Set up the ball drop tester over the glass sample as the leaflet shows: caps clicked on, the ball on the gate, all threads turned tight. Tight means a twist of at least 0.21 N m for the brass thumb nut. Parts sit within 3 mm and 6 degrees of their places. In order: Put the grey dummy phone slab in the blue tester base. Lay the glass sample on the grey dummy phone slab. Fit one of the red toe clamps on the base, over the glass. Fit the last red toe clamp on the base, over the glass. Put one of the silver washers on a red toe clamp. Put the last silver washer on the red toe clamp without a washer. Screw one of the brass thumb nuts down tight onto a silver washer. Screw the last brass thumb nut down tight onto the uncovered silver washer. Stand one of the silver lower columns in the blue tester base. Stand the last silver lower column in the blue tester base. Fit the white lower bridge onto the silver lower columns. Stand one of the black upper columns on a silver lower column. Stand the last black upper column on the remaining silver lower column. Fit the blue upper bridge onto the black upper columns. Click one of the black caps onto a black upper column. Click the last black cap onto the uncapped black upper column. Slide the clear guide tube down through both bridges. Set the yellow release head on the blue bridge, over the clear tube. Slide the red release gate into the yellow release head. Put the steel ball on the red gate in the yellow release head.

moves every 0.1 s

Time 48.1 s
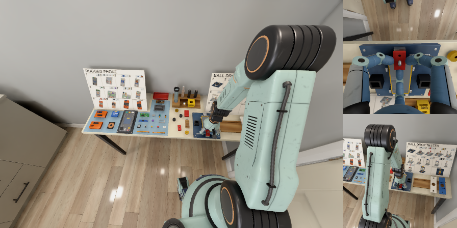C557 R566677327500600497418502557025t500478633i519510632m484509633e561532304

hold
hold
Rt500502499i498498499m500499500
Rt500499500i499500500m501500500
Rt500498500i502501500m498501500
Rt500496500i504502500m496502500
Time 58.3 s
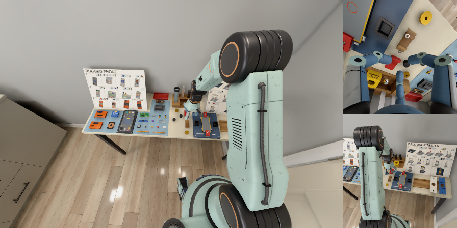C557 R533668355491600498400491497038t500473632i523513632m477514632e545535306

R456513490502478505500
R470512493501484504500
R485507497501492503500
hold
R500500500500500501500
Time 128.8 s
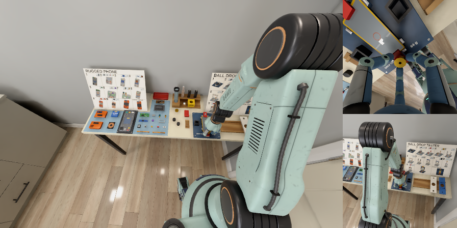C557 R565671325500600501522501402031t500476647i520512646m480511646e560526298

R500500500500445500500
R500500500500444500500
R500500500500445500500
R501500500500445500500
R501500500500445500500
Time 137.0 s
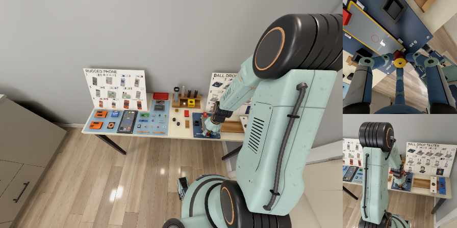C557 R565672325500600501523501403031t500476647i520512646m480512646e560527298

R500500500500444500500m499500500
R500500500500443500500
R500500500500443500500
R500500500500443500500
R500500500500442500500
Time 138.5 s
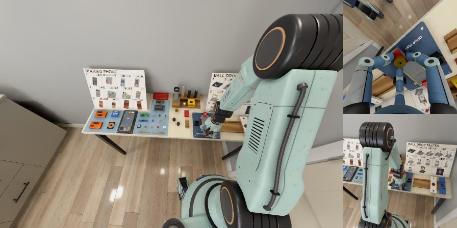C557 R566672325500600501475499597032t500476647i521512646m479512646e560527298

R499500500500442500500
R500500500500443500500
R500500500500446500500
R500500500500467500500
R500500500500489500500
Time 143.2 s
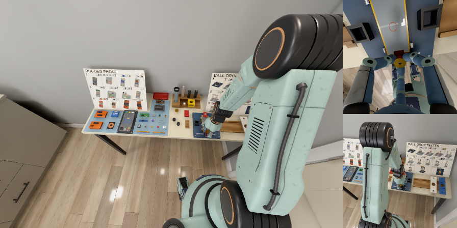C557 R565672325500600501571501430021t500482646i517507645m486512645e560527298

Rt501522488i468498482m518471481
hold
hold
R499499498500512500500
R498499498500523500500
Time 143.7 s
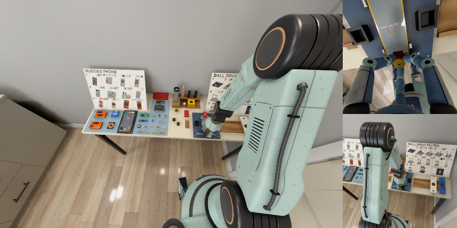C557 R566672325500600501566501425020t500482646i514508645m484512646e560527298

R498499498500526500500t501522488i471497484m519470480
R498499500500525500500t501523488i478489486
R500499501500516500500t501523487i495483494m520478482
R503500499500506500500t500523488i500481496m521505492
Ri501481497m518507495
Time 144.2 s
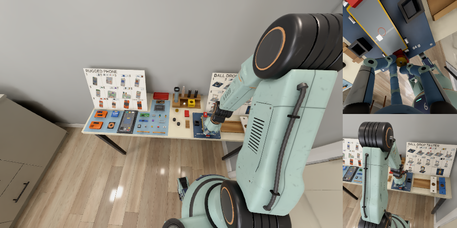C557 R565671325500600501539501408017t500483646i490514634m491488636e560526298

hold
R503500499500499500500t500524487i499482496m518504494
R503496499500492500500t500516491i504485500m511508498
R503491499500485499500t500502496i518494507m498515505
R503489497499481499500t500490499i529509511m485520508
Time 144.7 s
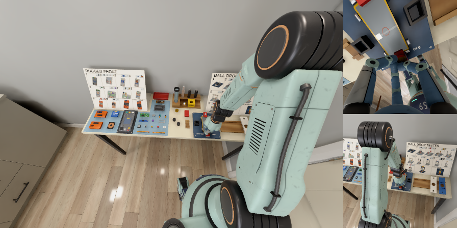C557 R565669325500600502549501413005t500486646i497505638m492492638e560525296

R502488497499482500500t500486501i527509508m483519508
R501493499500489500500t500489502m488513505
Rm495507502
Ri503501501
hold
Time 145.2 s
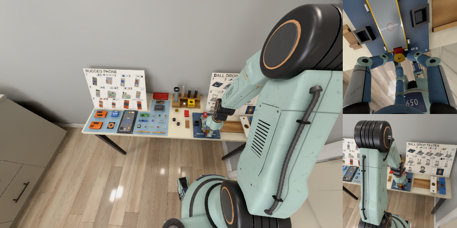C557 R566666325500600501564501423038t500473646i524514647m477513647e560523293

hold
hold
R499501500
hold
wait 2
R494495508500487500500
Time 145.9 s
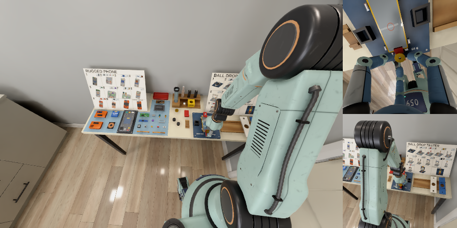C557 R565667325500600501564501423038t500473646i524514647m477513647e560523294

R487490516500473500500
R478492525500461500500
R472497532500454500500
R469501535500452500500
R468503536500451500500
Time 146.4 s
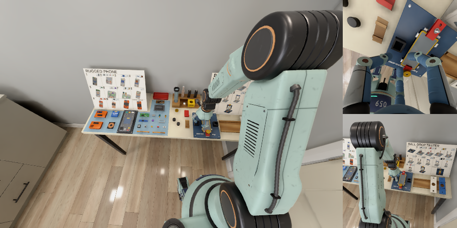C557 R551664341501600501600499495038t500473646i524514647m477513647e553525296

R468504534500451500500
R468505532500450500500
R468507532500450500500
R468508532500451501500
R467508532500450501500
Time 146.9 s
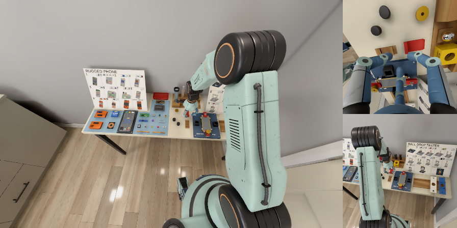C557 R534667359501600500562499578038t500473646i524514647m477513647e544535306

R467509531500451500500
R467511530500451500500
R467512529500452501500
R473511523501459501500
R481510516501468501500
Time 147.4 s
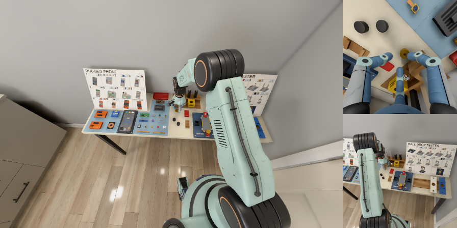C557 R519672373500600501488500599038t500473646i524514647m477513647e535549314

R491506508501482500500
R498502502500494500500
hold
R500500500
R500501500m500501500
R499507500501501500500
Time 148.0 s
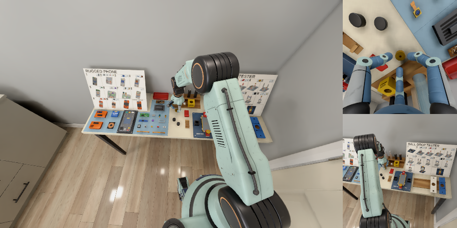C557 R516674376500600501472499596038t500473646i524514647m476513647e534552315

R499514500m500502500
R499516500
R500514500
R500508500
Rm502501500
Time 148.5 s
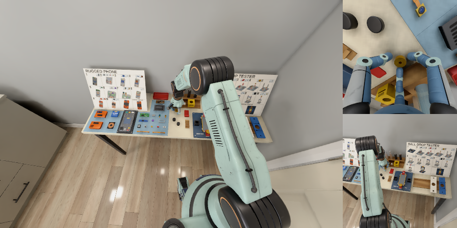C557 R516681376500600501473499596039t500473646i524514647m476513647e533556317

hold
hold
Rt500504500i495497500m501501500
hold
Rt500504500i495497500
Rt500504500i495497500
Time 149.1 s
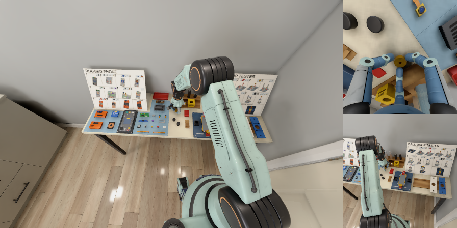C557 R516681376500600502473499596032t500477646i519511647m476513647e533556317

Rt500504500i495497500
Rt500504501i495497500
Rt500501500i498499499m502499499
Rt500506497i492495495m510495496
Rt500511494i485491491m517491493
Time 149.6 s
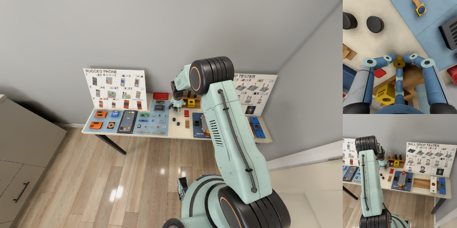C557 R516681376500600501473499596023t500481646i514509646m479511645e533556317

Rt500514493i483488489m519491492
R499499500
R499497500m516493493
R500495500
R500492500i485489491
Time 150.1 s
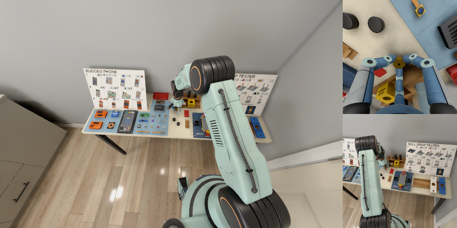C557 R516679376500600501473499596021t500482646i513508645m480510645e533555317

R505487499500491500500
R514482496500474500500
R525480494500460500500
R534482492499453500500
R537485490499450499500
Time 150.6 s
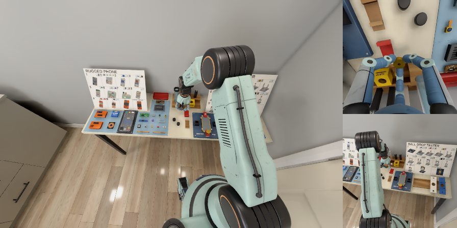C557 R528670372499600501421499561021t500482646i514508646m481511645e539546313

R538488490500449499500
R537491491500449499500
R538492491500449499500
R538494490499448499500
R538495490499449499500t500513493i485488490m514492493
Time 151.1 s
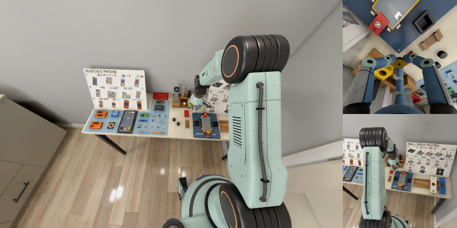C557 R549666367500600501405500470021t500482646i514508646m481511645e550538309

R539498490500449499500
R540499490500448500500
R535502490500452500500
R527506493500459499500
R517507496500472499500i484489490m513491493
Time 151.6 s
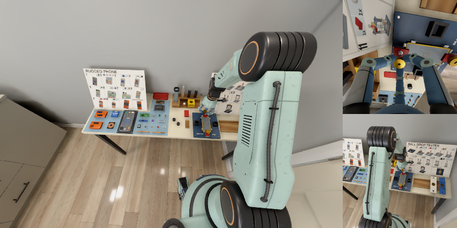C557 R567667362500600501461501408021t500482645i514507646m481511645e560536307

R507504498500487499500
hold
Rt500509496i490492494m507495497
hold
R501502500
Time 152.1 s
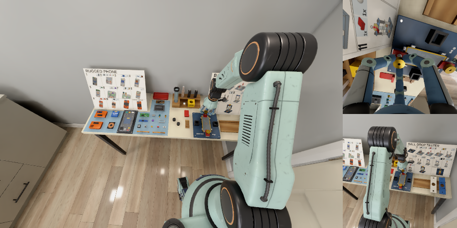C557 R568667362500600502467502406022t500481645i514507646m480510645e561537308

R502505500499500500500m508494497
R502508500
R501508500
R500506500500513500500
R500503500500535500500
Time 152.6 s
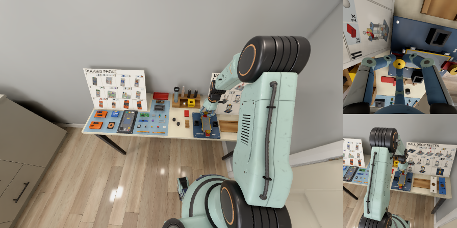C557 R568671361500600500453500412022t500481645i515507646m481510646e561539310

R499501499500549500500t500510495i489491493m508494496
R499501499500555500500t500512494i486490492m510492495
R499501500500556500500t500514494i485490491m511491494
R499501500500556500500t500514493i483490490m512491494
R499501500500555500500
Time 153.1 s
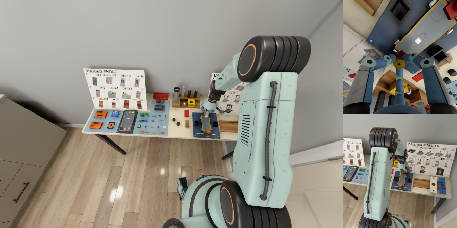C557 R568671361500600501400500496021t500481645i515507646m481510645e561539309

R498501500499555500500m511490494
R498501501499555500500
R499501501500556500500
R499501501500555500500
R499501501500555500500
